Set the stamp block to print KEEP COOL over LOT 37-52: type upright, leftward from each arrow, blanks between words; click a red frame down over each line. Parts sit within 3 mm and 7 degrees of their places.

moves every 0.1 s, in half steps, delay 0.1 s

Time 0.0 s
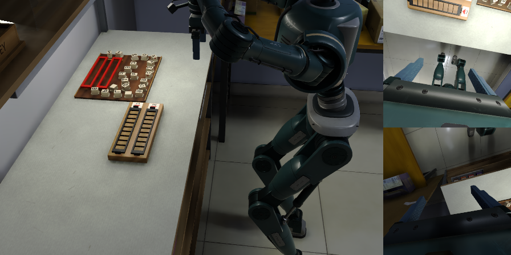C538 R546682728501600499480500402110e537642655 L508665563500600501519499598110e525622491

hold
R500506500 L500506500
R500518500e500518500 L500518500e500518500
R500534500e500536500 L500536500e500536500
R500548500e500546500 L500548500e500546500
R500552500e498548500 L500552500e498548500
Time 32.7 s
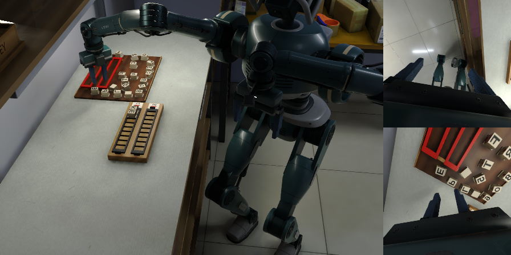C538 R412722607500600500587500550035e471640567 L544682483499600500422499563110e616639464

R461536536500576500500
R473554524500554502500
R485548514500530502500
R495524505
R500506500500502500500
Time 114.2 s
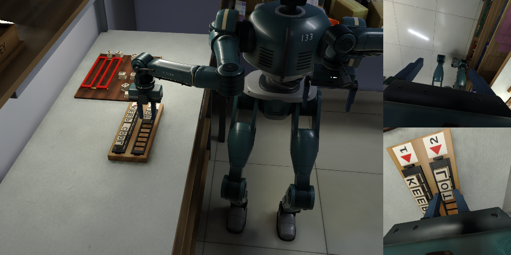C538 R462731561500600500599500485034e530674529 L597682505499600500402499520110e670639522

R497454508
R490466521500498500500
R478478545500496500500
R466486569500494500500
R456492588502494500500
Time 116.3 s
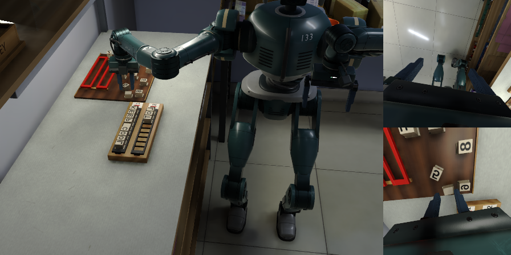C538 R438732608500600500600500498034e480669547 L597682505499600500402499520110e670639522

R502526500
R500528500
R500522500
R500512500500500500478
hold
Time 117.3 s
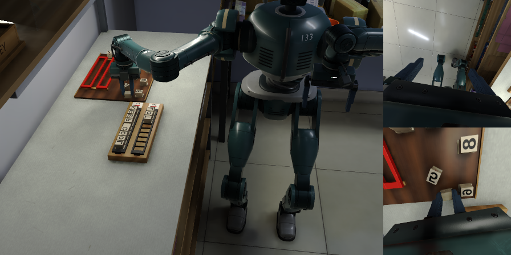C538 R438738608500600500600500498024e480671547 L597682505499600500402499520110e670639522

R502458500
R503448496
R507440485
R514438466500502498500
R528448436500506498500
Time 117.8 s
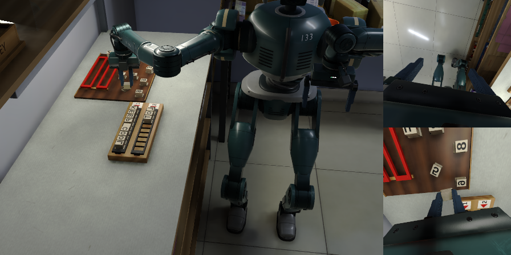C538 R439725606500600500600500498024e482666545 L597682505499600500402500520110e670639522

R536466409500506500500
R543482394500506500500
R546494388500508500500
R546500386500508500500
R546502386498508498500
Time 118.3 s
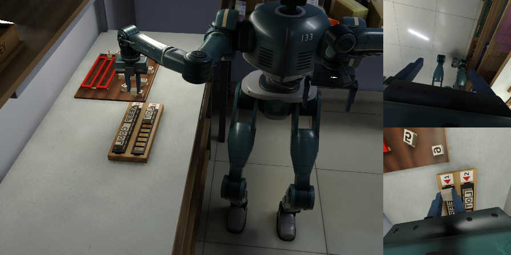C538 R450718581499600501600501492024e505665534 L597682505500600500402500520110e670639522

R546506390498508498500
R542514400498508500500
R532524424
R519532451498502500500
R508532477
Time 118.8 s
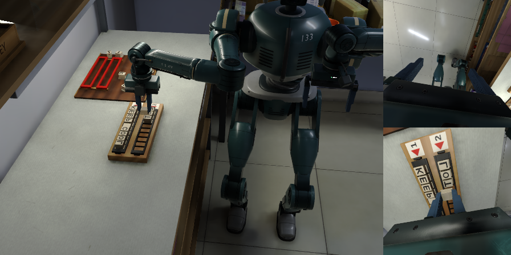C538 R460722556500600500599500486024e530670530 L597682505499600500402499520110e670639522

R501528492500502500500
R500516500
R500506502500500500500
R500500502
hold
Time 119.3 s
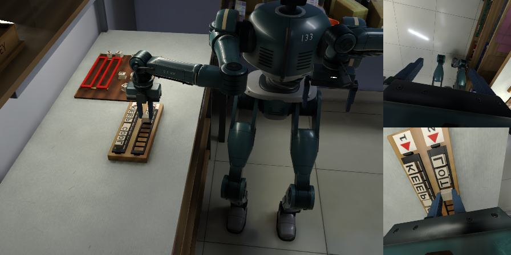C538 R461727555500600500599500485024e532673529 L597682505499600500402499520110e670639522

hold
hold
R500514500
R498528498
R498530498
R500520500
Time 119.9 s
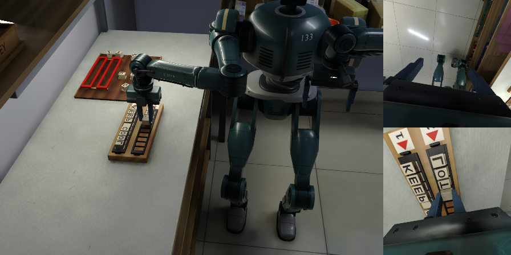C538 R461731554500600500599500485024e532674529 L597682505499600500402499520110e670639522

R500516500
R500514500
hold
hold
hold
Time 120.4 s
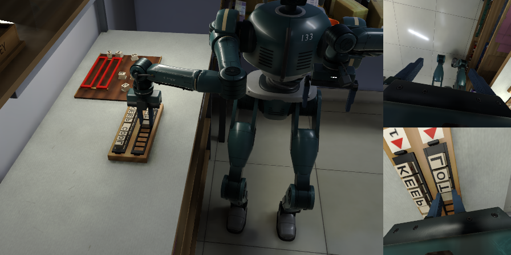C538 R461734555500600500599500485024e532677529 L597682505499600500402499520110e670639522

R500502498500500500512
hold
hold
hold
R500496502
R500486502
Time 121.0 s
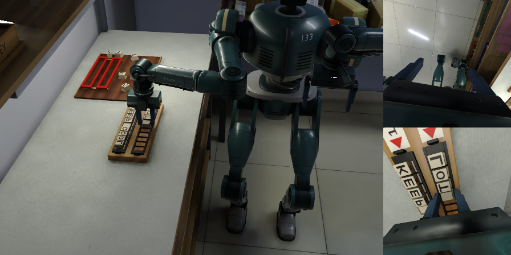C538 R461734554500600500599500485036e532677529 L597682505499600500402499520110e670639522

R500472500
R500460500
R500454502
R499460518500502500500
R499472538
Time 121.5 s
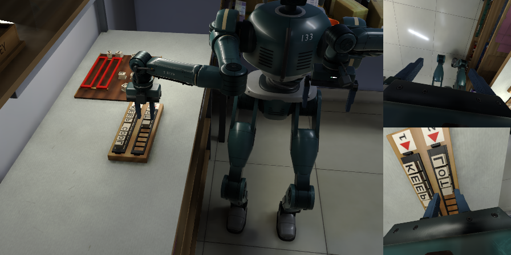C538 R461726555500600500599500485036e532673529 L597682505499600500402499520110e670639522

R498484571500506500500
R495490599500508500500
R494494617500510500500
R494498625500510500500
R496500627500510500500
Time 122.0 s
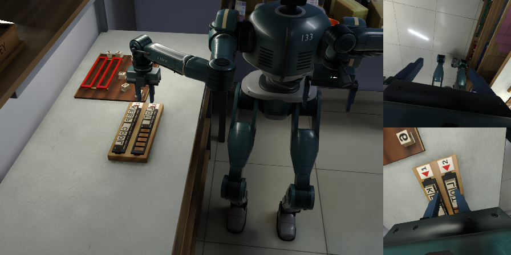C538 R460722575500600500598500480036e520669530 L597682505499600500402499520110e670639522

R496502627502510500500
R496502627502510500500
R496500627502510500500
R494500627502510500500
R494500627502510500500
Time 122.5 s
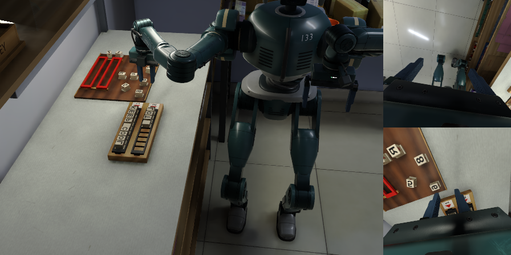C538 R459722608500600500596500470036e490666540 L597682505499600500402499520110e670639522

R496500625500510500500
R496502625502510500500
R497512621502510500500
R497526611502510500500
R498546583
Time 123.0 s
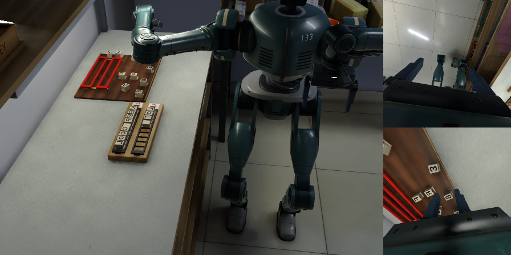C538 R457722641500600500593500462036e463665567 L597682505499600500402499520110e670639522

R499556555500504500500
R498538524
hold
R500500500502500500500
hold
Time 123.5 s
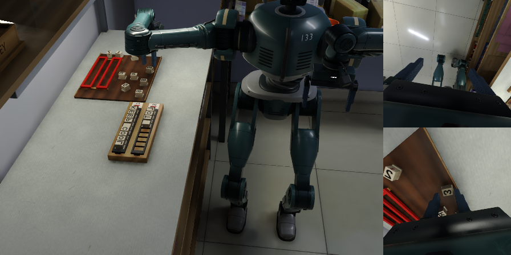C538 R457732654500600499591500459036e456666580 L597682505499600500402499520110e670639522

R500502500
R500508498
R500516498
R500524498
R498528500
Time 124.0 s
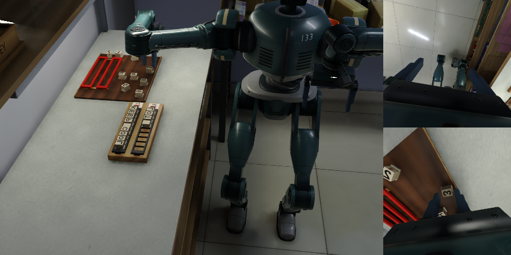C538 R457733654500600500591500459036e456666580 L597682505499600500402499520110e670639522

R498522500
R500512500500500500476
hold
hold
R500500500
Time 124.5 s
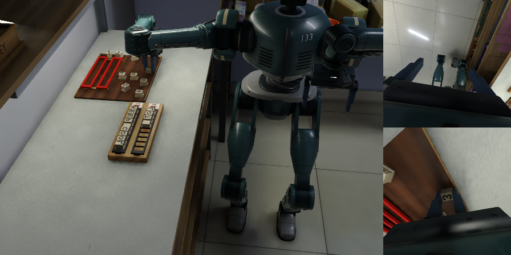C538 R457738654500600500591500459025e456666581 L597682505499600500402499520110e670639522

R500498500
R500486500
R500472500
R500458500
R500448498500496500500
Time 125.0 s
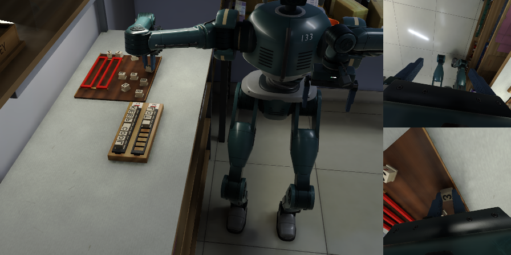C538 R457735654500600500591500459024e456666580 L597682505499600500402499520110e670639522

R500440486500486500500
R502438468500472500500
R503450440500446500500
R502466417500424500500
R501482403500410500500
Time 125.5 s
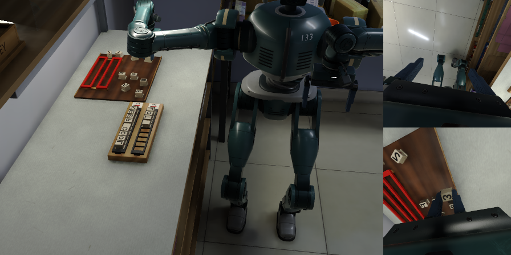C538 R457721647500600500598500480024e460664572 L597682505499600500402500520110e670639522

R502494397500404498500e569494407
R502500395500402500500e576498412
R502500395500402500500
R502500395500404500500
R502500395500404500500
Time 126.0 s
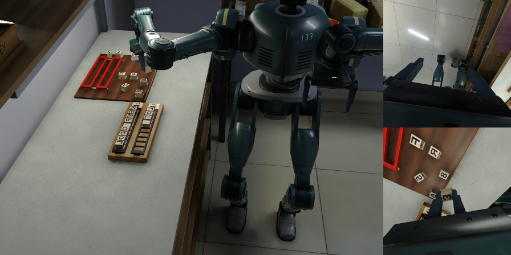C538 R458718620500600500578500562024e480662548 L597682505500600500402500520110e670639522

R502500395500402500500
R502500395500402500500
R502500395500402500500
R502500395498404500500
R502498395498404500500
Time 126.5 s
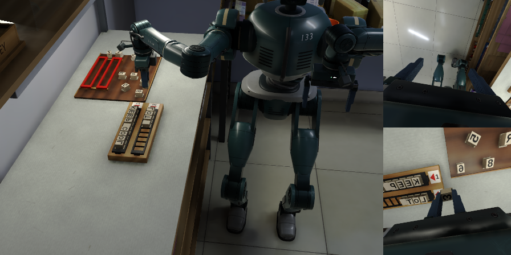C538 R459719592500600501500499600024e506661534 L597682505500600500402500520110e670639522

R502498395500402500500
R502498395500402502500
R502500395500404500500
R502506399500408500500
R502514407500416500500
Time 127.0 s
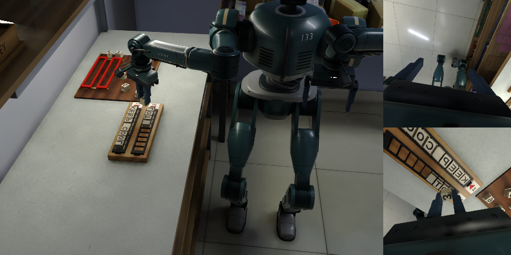C538 R459718564500600501421499562024e527660531 L597682505499600500402500520110e670639522

R502524431498436500500
R502530456498458500500
R501532480498480500500
R499528494
R500516500
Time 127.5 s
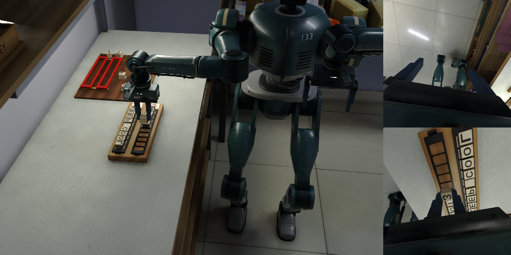C538 R460725548500600500401500515024e532663530 L597682505499600500402499520110e670639522

hold
R500500502
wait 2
R500500500
R500508498
R500524498500498500500
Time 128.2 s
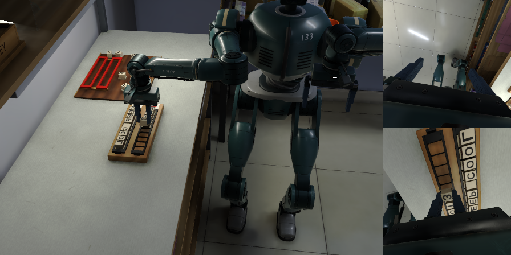C538 R460727548500600500401500515024e532664530 L597682505499600500402499520110e670639522

R500532498
R500526498
R500518498
R500514500
R500510500
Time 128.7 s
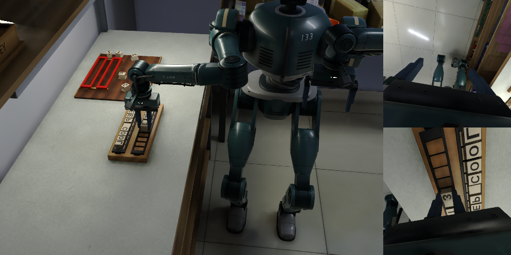C538 R460733548500600500401500514024e532668530 L597682505499600500402499520110e670639522

hold
hold
R500504500500500500510
hold
hold
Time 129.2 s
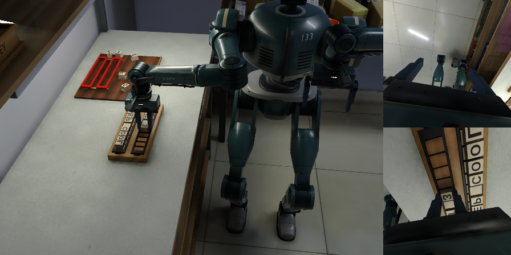C538 R460734548501600500401500514031e532668530 L597682505499600500402499520110e670639522

hold
R500490500
R500478500
R500466500
R500456500
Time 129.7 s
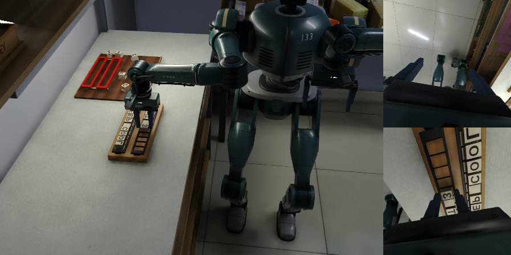C538 R460732548500600500401500514034e532667530 L597682505499600500402499520110e670639522

R497456508500508502500
R492466523500520500500
R483478548500540500500
R475484575500564500500e451486504
R467492594500582500500e432488506
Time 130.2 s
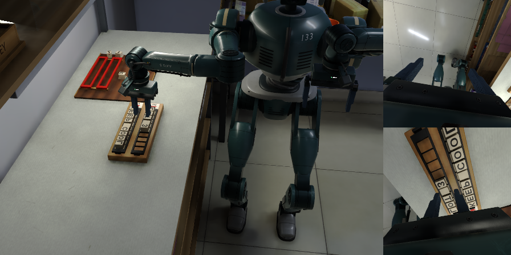C538 R457723555500600500406500535034e530663530 L597682505499600500402499520110e670639522

R464498603500592498500e415498509
R463500607500594498500
R465500610500596500500
R465500610500596500500
R463500609500596500500
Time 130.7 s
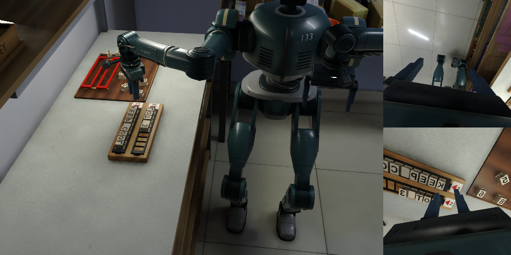C538 R448722583500600500465500594034e508662533 L597682505499600500402499520110e670639522

R463500609500594500500
R463500609502594500500
R463500607502596500500
R463500607500596500500
R463500607500596500500
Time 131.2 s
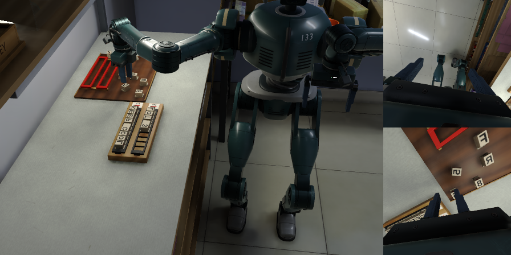C538 R438722611500600500551500586034e481663547 L597682505499600500402499520110e670639522

R465502610500596500500
R465502608500596500500
R465500608500596500500
R463500607500596500500
R463500607502596500500
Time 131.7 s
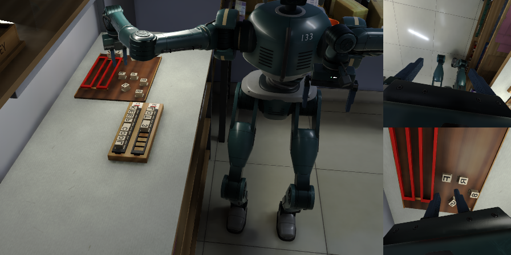C538 R428722640501600500599499515034e461665570 L597682505499600500402499520110e670639522

R465500608502596500500
R465500608500596502500
R463500607500596502500
R463500607500596500500
R464508603500594500500
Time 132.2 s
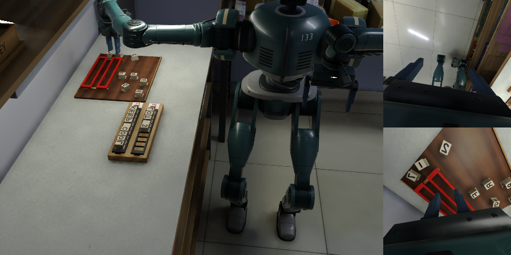C538 R418721669501600500575500433034e452668599 L597682505499600500402499520110e670639522

R466520600502590500500
R471536582502574502500
R478552557500552502500
R485548530500530502500
R492524511502514502500
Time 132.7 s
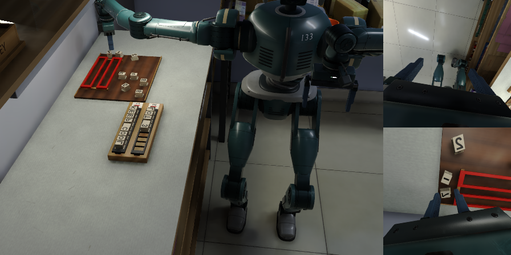C538 R411730690501600500518499402034e454674628 L597682505499600500402499520110e670639522

hold
hold
hold
R492500501500502500500
R486500502500504500500
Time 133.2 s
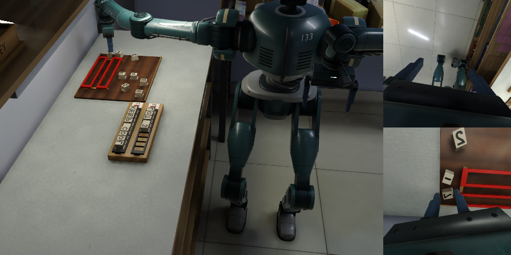C538 R410732691500600501514501401034e454675630 L597682505499600500402499520110e670639522

R487502502
R494506501
R498510500
R498516500
R498524500
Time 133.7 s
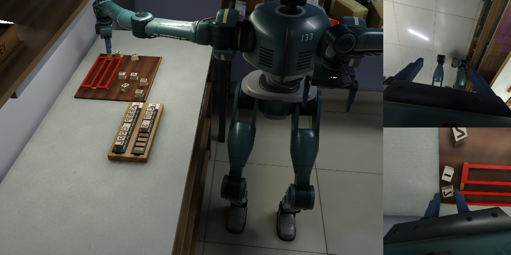C538 R408733691500600501513501401034e455676633 L597682505499600500402499520110e670639522

R500528500
R500522500
R500512500500500500478
hold
hold
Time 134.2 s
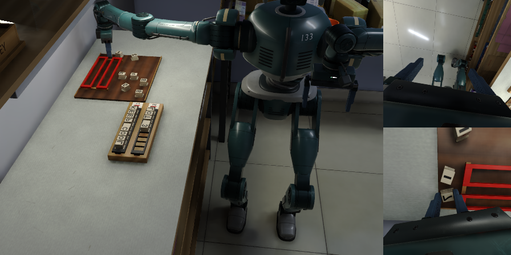C538 R408738691500600501513501401026e456677633 L597682505499600500402499520110e670639522

hold
R500498500
R500486500
R500472500
R500458500
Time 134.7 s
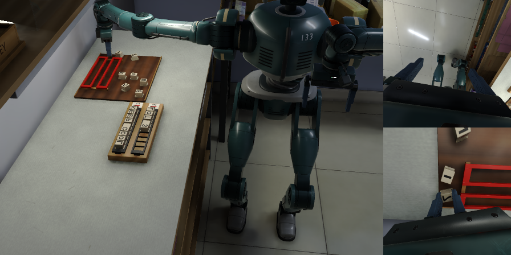C538 R408736691500600501513501401024e456677633 L597682505499600500402499520110e670639522

R503448496
R507440483498496500500
R512436464498490500500
R520448432500484500500
R531464404500476500500
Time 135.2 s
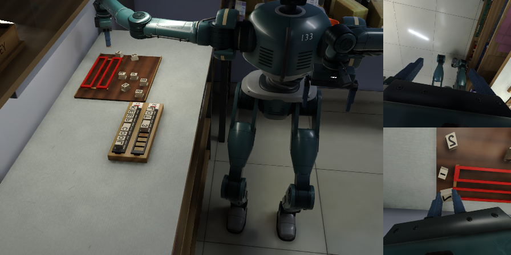C538 R410721686499600500518500402024e454674627 L597682505499600500402500520110e670639522

R538482385500472498500e488486360
R542494379500470498500
R542500377500470498500
R542502375498468498500
R542500375498468498500
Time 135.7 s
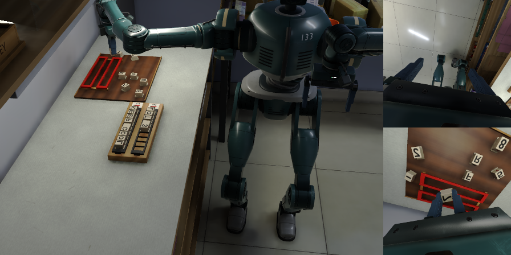C538 R420718655499600501542501409024e453670591 L597682505500600500402500520110e670639522

R540500377500468498500
R542500377500470498500
R542502375500470498500
R542502375498468500500e577510398
R540500375498468500500e586508405
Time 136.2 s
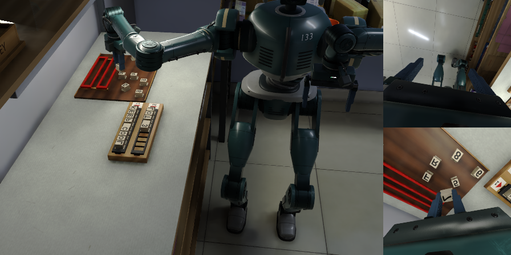C538 R432718623499600501566501425024e467669560 L597682505500600500402500520110e670639522

R540500375500470498500e592504417
R540500375500470498500e601504422
R542500377500468500500e603508435
R542500377498468500500
R542500377498470498500
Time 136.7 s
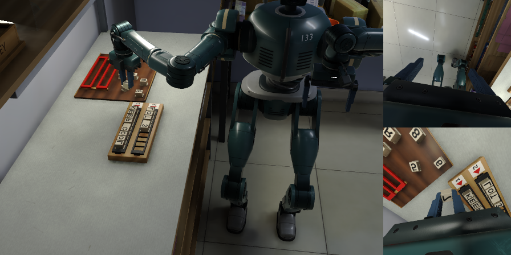C538 R443718590499600501585501447024e493671538 L597682505499600500402500520110e670639522

R542500377500470498500
R542498377500470500500
R542500377498470500500
R541506383498470500500
R537514393500472500500
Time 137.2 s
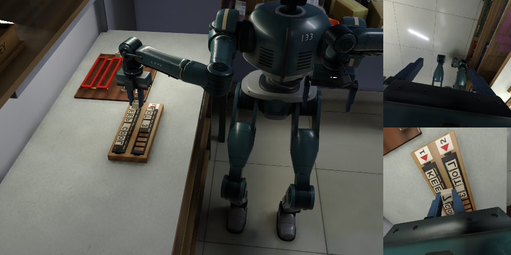C538 R454719558500600500596500472024e521673530 L597682505499600500402500520110e670639522

R527526417500480500500
R518534446498488500500
R506534475498494500500
R501528494
R500516500
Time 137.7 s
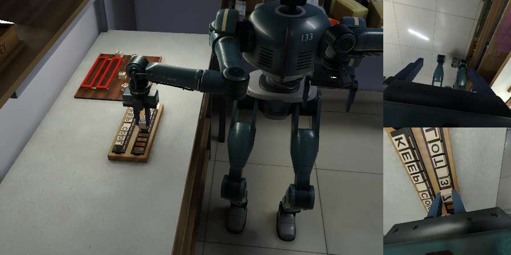C538 R459726542500600500599500486024e533677530 L597682505499600500402499520110e670639522

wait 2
R500500502
R500502502
R498514500
R496526499500502500500
R496526499
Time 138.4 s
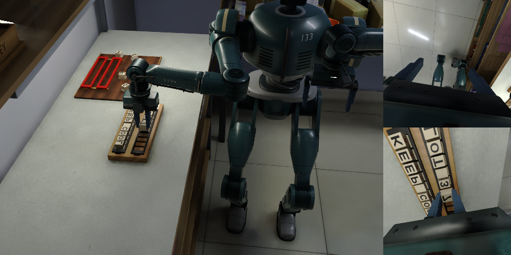C538 R459728542500600500599500486024e533679530 L597682505499600500402499520110e670639522

R498520500
R500514500
R502514500
hold
hold
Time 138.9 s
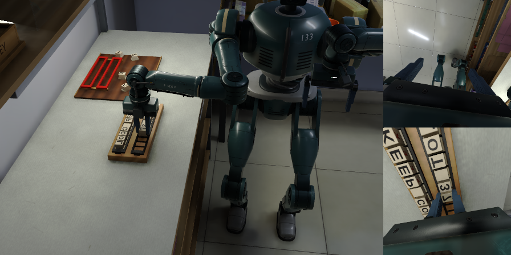C538 R459734542500600500599500485024e533682530 L597682505499600500402499520110e670639522

hold
R500500502500500500512
hold
hold
hold
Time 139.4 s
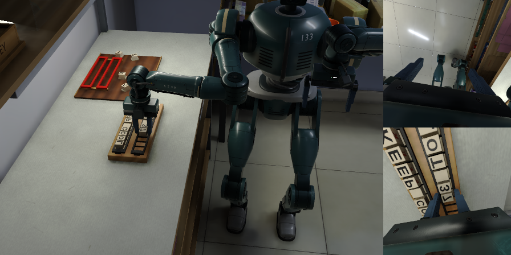C538 R459734543500600500599500485036e533682530 L597682505499600500402499520110e670639522

R500494500
R500480500
R500464500
R500454500
R496456510
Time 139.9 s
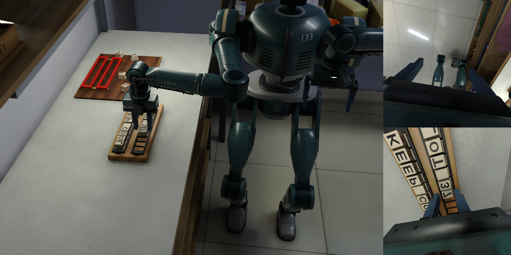C538 R459729542500600500599500485036e533680530 L597682505499600500402499520110e670639522

R493466527
R484476556500504500500
R474484591500506500500
R469492616500506500500
R467498628500506500500
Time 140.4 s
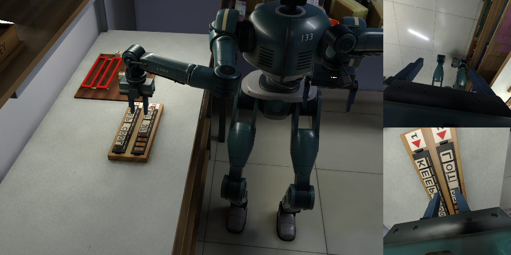C538 R455722557500600500598500482036e526675529 L597682505499600500402499520110e670639522

R465500632502506500500
R464500634502506500500
R464500634500506500500
R464500634500508500500
R464502634502508500500
